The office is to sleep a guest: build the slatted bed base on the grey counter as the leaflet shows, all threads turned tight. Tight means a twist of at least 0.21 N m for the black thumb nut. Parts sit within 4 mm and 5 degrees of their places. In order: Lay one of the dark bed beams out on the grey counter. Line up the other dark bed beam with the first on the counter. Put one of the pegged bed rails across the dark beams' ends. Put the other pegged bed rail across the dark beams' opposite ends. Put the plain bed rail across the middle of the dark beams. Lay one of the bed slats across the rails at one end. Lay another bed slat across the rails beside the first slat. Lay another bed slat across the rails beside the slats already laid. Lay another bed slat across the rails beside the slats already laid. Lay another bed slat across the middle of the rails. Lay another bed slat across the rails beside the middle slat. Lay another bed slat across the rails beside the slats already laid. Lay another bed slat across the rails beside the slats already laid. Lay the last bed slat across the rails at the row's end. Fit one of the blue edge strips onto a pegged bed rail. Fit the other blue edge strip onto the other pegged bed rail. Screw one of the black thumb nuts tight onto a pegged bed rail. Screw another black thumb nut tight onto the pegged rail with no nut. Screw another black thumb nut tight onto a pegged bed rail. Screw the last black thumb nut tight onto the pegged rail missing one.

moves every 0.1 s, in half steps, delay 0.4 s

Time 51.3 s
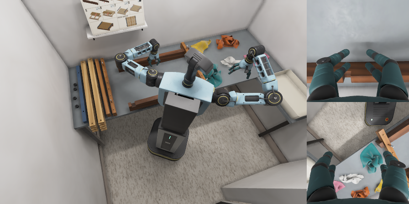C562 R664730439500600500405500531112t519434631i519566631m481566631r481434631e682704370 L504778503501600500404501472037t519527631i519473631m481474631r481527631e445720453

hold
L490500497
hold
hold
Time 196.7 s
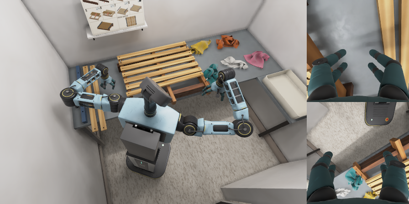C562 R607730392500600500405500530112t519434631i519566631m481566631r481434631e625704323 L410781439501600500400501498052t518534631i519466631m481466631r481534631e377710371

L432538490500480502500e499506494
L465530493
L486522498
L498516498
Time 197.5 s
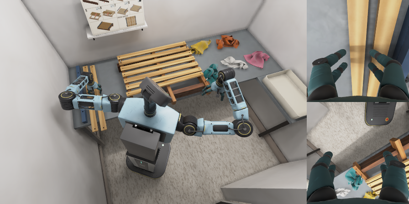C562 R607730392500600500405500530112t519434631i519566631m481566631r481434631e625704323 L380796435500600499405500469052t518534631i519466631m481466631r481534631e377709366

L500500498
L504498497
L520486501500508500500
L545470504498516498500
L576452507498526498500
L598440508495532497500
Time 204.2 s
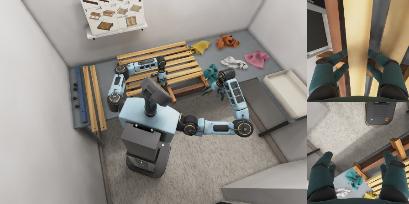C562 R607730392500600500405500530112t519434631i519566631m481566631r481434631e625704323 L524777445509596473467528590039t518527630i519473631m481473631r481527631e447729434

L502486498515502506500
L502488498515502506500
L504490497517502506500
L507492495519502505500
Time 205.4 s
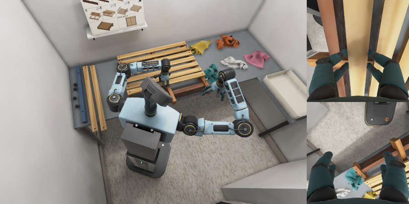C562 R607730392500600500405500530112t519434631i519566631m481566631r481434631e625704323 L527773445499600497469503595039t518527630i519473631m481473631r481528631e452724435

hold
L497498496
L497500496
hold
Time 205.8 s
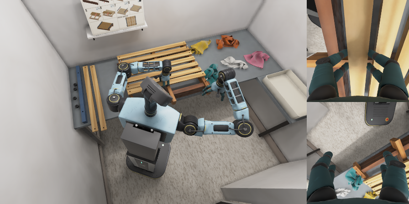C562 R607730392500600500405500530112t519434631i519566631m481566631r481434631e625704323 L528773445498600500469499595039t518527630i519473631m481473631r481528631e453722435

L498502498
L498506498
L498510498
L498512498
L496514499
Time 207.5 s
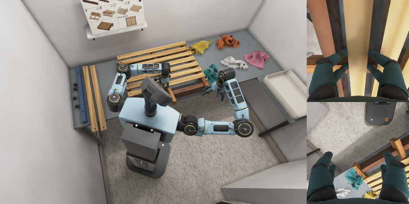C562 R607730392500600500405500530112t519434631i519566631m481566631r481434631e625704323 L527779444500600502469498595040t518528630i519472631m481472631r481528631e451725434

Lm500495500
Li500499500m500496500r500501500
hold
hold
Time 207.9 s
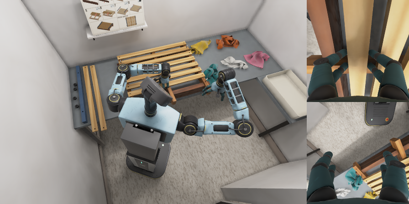C562 R607730392500600500405500530112t519434631i519566631m481566631r481434631e625704323 L528780444500600502469498595049t518533630i519467631m481468631r481532631e451726434

L498474498
L494448499
L479426497500494500500m500501500
L457420494500486500500m500502500
L422426491500474500500e432466504
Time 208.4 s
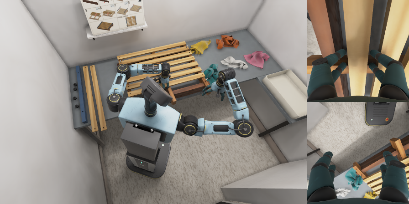C562 R607730392500600500405500530112t519434631i519566631m481566631r481434631e625704323 L528780444500600502469498595054t518535630i519465631m481463631r481536631e451726434

L391438489500464500500m500501500
L367454487498456500500t500496501i500506500m500506500r500494500
L357468486498454500500t500500501i500501500m500501500r500499500
L351484487498454500500t500500501m500501500
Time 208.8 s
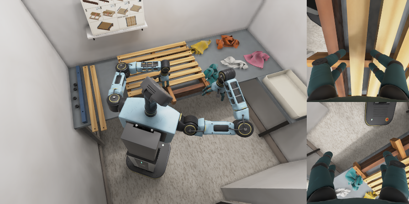C562 R607730392500600500405500530112t519434631i519566631m481566631r481434631e625704323 L526772444501600502468498595054t518535630i519465631m481463631r481536631e449722435

L349496487498456500500t500501500
L349504487498456500500
L349510487496458503500
L351516487496458503500
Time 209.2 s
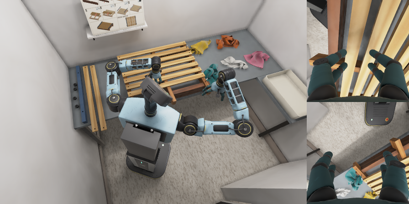C562 R607730392500600500405500530112t519434631i519566631m481566631r481434631e625704323 L507762442501600502447499585050t518533631i519468631m481467631r481533631e431719434

L351522489496458503500
L351526489498458500500
L351528491498458500500
L351530489498458502500
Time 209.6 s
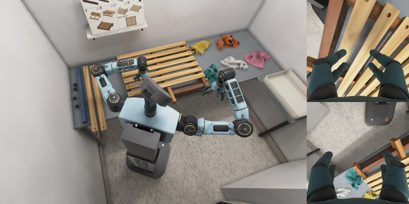C562 R607730392500600500405500530112t519434631i519566631m481566631r481434631e625704323 L486762441501600502430499572052t518534631i519466631m481466631r481534631e408719424

L353532489498458502500
L355536491498458502500
L357540490500456502500e461478382
L359544492500456502500e472482391
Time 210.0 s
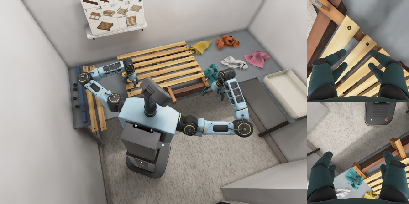C562 R607730392500600500405500530112t519434631i519566631m481566631r481434631e625704323 L459766439501600501414501551052t518534631i519466631m481466631r481534631e389718406

L359546492500456502500
L361552492500456500500
L363556491500456500500
L364558493500456502500
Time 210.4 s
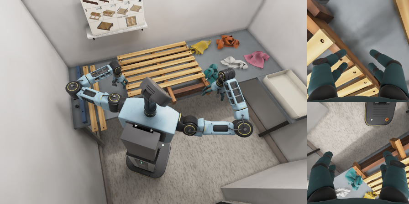C562 R607730392500600500405500530112t519434631i519566631m481566631r481434631e625704323 L439771438501600500405501532052t518534631i519466631m481466631r481534631e379714385

L366560493498458502500
L368562493498458502500e500496474
L374560494500460502500e500502484
L392554493500464502500
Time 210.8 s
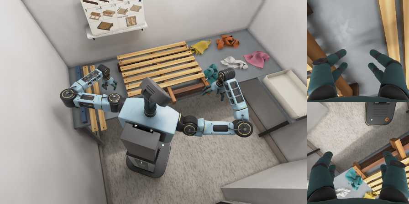C562 R607730392500600500405500530112t519434631i519566631m481566631r481434631e625704323 L413780437501600500400501505052t518534631i519466631m481466631r481534631e377711370

L415542496500472502500
L447534498
L474526500500492502500
L492518499
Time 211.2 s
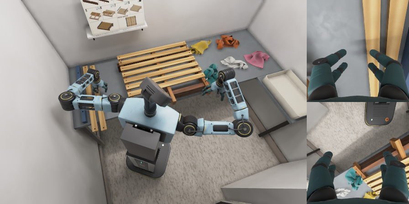C562 R607730392500600500405500530112t519434631i519566631m481566631r481434631e625704323 L392790436501600499402501481052t518534631i519466631m481466631r481534631e377710365

L500512498
hold
hold
hold
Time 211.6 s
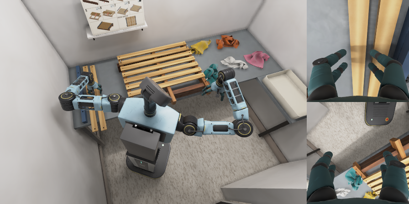C562 R607730392500600500405500530112t519434631i519566631m481566631r481434631e625704323 L381796435501600499405501469052t518534631i519466631m481466631r481534631e377711366

hold
hold
hold
L504498497
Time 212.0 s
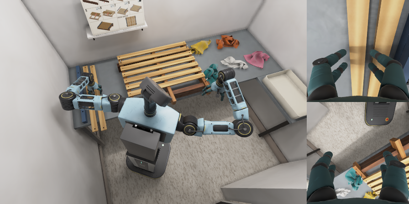C562 R607730392500600500405500530112t519434631i519566631m481566631r481434631e625704323 L381798435500600499405500469052t518534631i519466631m481466631r481534631e377711366

hold
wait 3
L500514498
L502528498
L502540498
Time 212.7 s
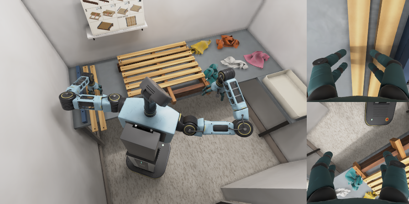C562 R607730392500600500405500530112t519434631i519566631m481566631r481434631e625704323 L381798435500600499405500469052t518534631i519466631m481466631r481534631e377711366

L502540498
L500528498
hold
L500504498
Lt500495500i500505500m500505500r500495500
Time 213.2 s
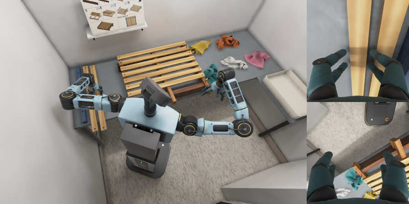C562 R607730392500600500405500530112t519434631i519566631m481566631r481434631e625704323 L381801435500600499405500469052t518534631i519466631m481466631r481534631e377711368

hold
Lt500495500i500505500m500505500
Lt500495500i500505500m500505500r500495500
Lt500498500i500505500m500505500
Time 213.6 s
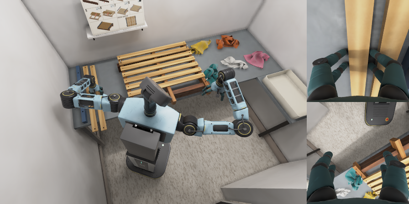C562 R607730392500600500405500530112t519434631i519566631m481566631r481434631e625704323 L381805435500600499405500469052t518534631i519466631m481466631r481534631e377712369

Li500501500m500501500r500499500
Lt500488497i500518495m500518495r500482496
Lt500477492i500533487m500533487r500467487
Lt500471488i500541480m500541480r500459480
Lt500474490i500538482m500538482r500463483
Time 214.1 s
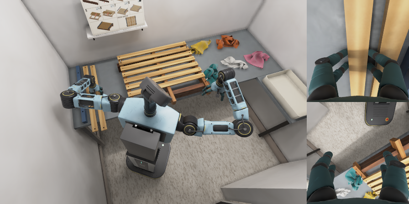C562 R607730392500600500405500530112t519434631i519566631m481566631r481434631e625704323 L381805435500600499405500469041t518529631i519472631m481472631r481529631e377712369

Lt500477492i500536484m500536484r500466485
Lt500478492i500535485m500535485r500467486
Lt500479493i500534486m500533486r500468487
Li500533487m500533487r500469488
Lt500480493i500532487m500532487
L510486499500502500500r500470488
L524464497500506500500
L544434496500512500500
L564406495500518500500e499494468
L578388495500522500500
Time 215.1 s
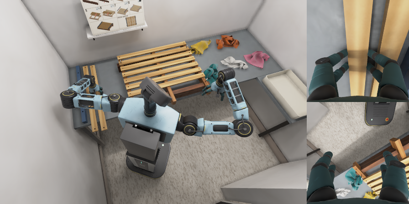C562 R607730392500600500405500530112t519434631i519566631m481566631r481434631e625704323 L381805435500600500405500469039t518527630i519472631m481472631r481527630e377712369

L588380495500526500500
L594380496500528500500
L598382496500528500500t500480494i500533487m500533487r500469488
L602388495500530500500
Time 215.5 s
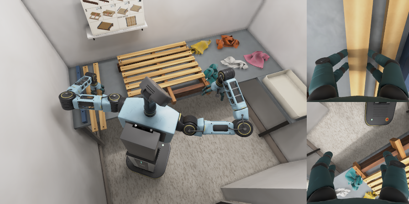C562 R607730392500600500405500530112t519434631i519566631m481566631r481434631e625704323 L388795435500600500403500476039t518527630i519472631m481472631r481527630e377710366

L609394496500532500500
L617404495498534500500e501516561
L625416496498536500500e504520580
L635432497498538498500e513522603
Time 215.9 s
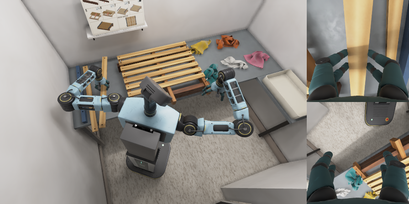C562 R607730392500600500405500530112t519434631i519566631m481566631r481434631e625703323 L403776435499600500400499490039t518527630i519472631m481472631r481527630e377710364

L641450498500540498500
L649468497500542498500
L651482496500542498500
L652490492498542498500
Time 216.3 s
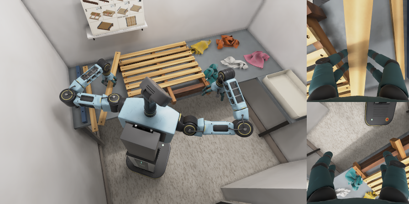C562 R607730392500600500405500530112t519434631i519566631m481566631r481434631e625704323 L422761435499600500400499509039t518527630i519472631m481472631r481527630e377711372

L654494490498542498500e583522644
L654494488500542498500e598514635
L654490486500542498500
L653486482500542498500
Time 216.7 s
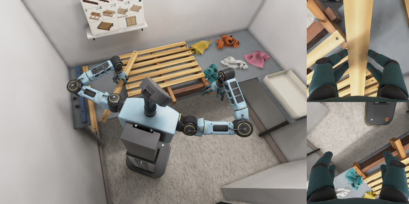C562 R607730392500600500405500530112t519434631i519566631m481566631r481434631e625704323 L442756435499600500404499529039t518527630i519472631m481472631r481527630e382715392

L653480480500542498500
Re500500502 L653480480500544498500e642480585
L651482482500544498500e643470568
L651490482500542500500e643454552
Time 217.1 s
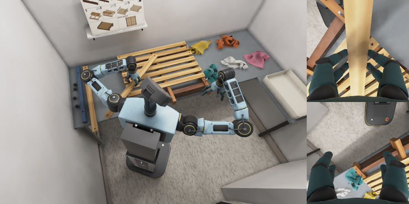C562 R607730392500600500405500530112t519434631i519566631m481566631r481434631e625704323 L470755434498600499415499552039t518527630i519472631m481472631r481527630e396718414

L652496486500542498500e647460537
L650506488500542498500e643474524
L650518492500542498500e643488512
L647528497500542498500
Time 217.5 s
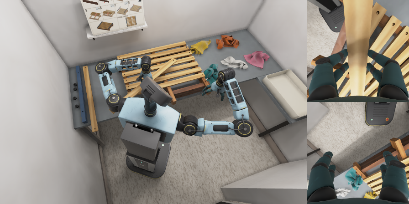C562 R607730392500600500405500530112t519434631i519566631m481566631r481434631e625704323 L494752431498600499430499571039t518527630i519472631m481472631r481527630e418716430

L643536500502540498500
L629538500502536498500
L607536499502530498500
L575532499501520496500
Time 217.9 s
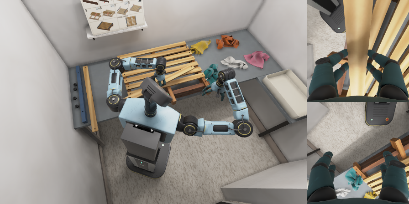C562 R607730392500600500405500530112t519434631i519566631m481566631r481434631e625705323 L519754430497600499448500585039t518527630i519472631m481472631r481527630e442711435

L540526500
L516522500
L502516500500502498500
hold
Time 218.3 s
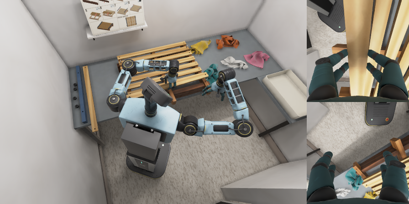C562 R608730392500600500405500530112t519434631i519566631m481566631r481434631e625704323 L539760430497600499465500594039t518527630i519472631m481472631r481527630e463713433

hold
hold
hold
L498498498
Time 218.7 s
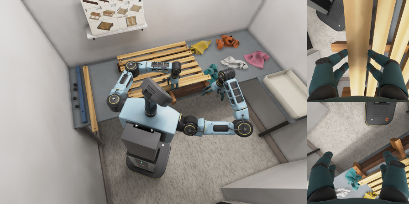C562 R607730392500600500405500530112t519434631i519566631m481566631r481434631e625704323 L543763431498600499469500595039t518527630i519472631m481472631r481527630e467715432

hold
hold
hold
L496498499
L494498499
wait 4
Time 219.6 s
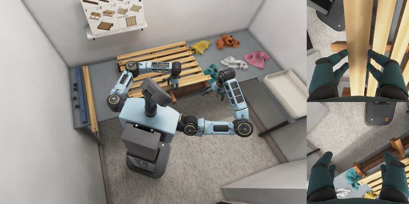C562 R607730392500600500405500530112t519434631i519566631m481566631r481434631e625704323 L543764431498600499469500595039t518527630i519472631m481472631r481527630e467715432

hold
L496500499
L496502501
L496506501
L496508499t500481494i500533486r500470488
L498510498
L498510498
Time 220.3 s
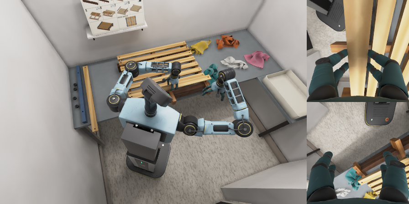C562 R607730392500600500405500530112t519434631i519566631m481566631r481434631e625704323 L543764431498600499469500595039t518527630i519472631m481472631r481527630e467715432

L500510498
L500508498
L500508498
L500510498
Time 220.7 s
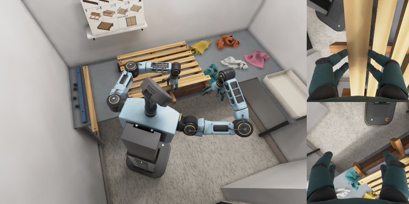C562 R607730392500600500405500530112t519434631i519566631m481566631r481434631e625704323 L542765431498600499469500595039t518527630i519472631m481472631r481527630e467716432

L498510498
L498512498
L498510498
L498508498
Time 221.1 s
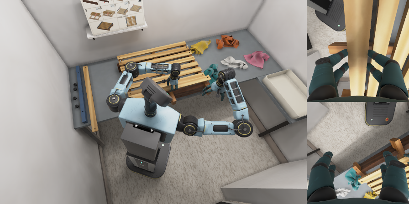C562 R607730392500600500405500530112t519434631i519566631m481566631r481434631e625704323 L542767431498600499469501595039t518527630i519472631m481472631r481527630e467717432

hold
hold
hold
hold
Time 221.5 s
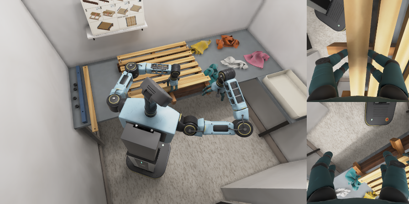C562 R607730392500600500405500530112t519434631i519566631m481566631r481434631e625704323 L542770431498600499469501595039t518527630i519472631m481472631r481527630e467718432

L498510498
L498522498
L496534499
L496538499500500502500e504514497
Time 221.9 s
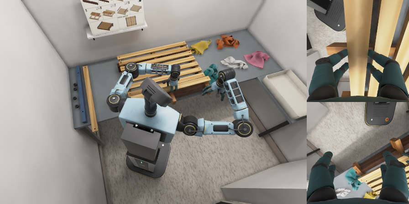C562 R607730392500600500405500530112t519434631i519566631m481566631r481434631e625704323 L542770431499600499469500595039t518527630i519472631m481472631r481527630e467718432

L496540499e504514497
L498536498t500485497i500526491m500526491r500476492e504510497
L496526499t500495499i500509498m500509498r500492498
Lt500501500i500499500m500499500r500501500
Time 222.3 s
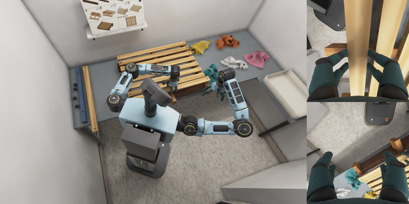C562 R607730392500600500405500530112t519434631i519566631m481566631r481434631e625704323 L542774431499600499469501595039t518527630i519472631m481472631r481527630e467720432

Lt500503500i500497500m500497500r500503500
Lt500504500i500495500m500495500r500504500
Lt500506500i500494500m500493500r500506500
Lt500504500m500492501r500507501
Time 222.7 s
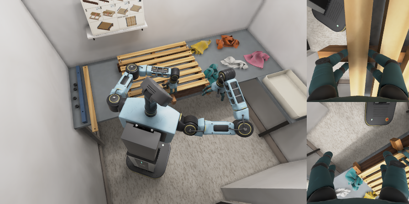C562 R607730392500600500405500530112t519434631i519566631m481566631r481434631e625704323 L542779431498600499469500595040t518528631i519472631m481472631r481528630e467722432

Li500497500m500492501r500507501
Lm500493501r500507501
Lm500494501
Lm500494501r500506501
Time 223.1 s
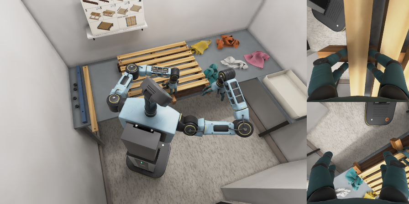C562 R607730392500600500405500530112t519434631i519566631m481566631r481434631e625704323 L542779431498600499469500595051t518534631i519467631m481469630r481531630e467722432

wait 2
L498480498
L496454499m500496500
L482430499500496500500m500499500r500502500
L460422500500490500500m500503499r500498499
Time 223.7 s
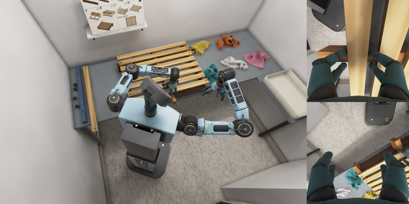C562 R607730392500600500405500530112t519434631i519566631m481566631r481434631e625704323 L542779431498600499469500595054t518535631i519465631m481464631r481536631e467722432

L426428503500480500500r500496499
L396438505500472500500m500504500r500496500e406476520
L372454508500466500500e379478515
L360466508500464500500
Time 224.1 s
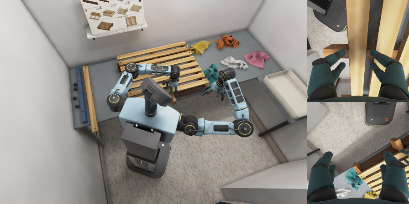C562 R608730392500600500405500530112t519434631i519566631m481566631r481434631e625704323 L541772431498600499468500595054t518535631i519465631m481461631r481539632e466719432

L354480509500462502500
L353488507500462502500
L352494509500464502500
L352500509500464502500
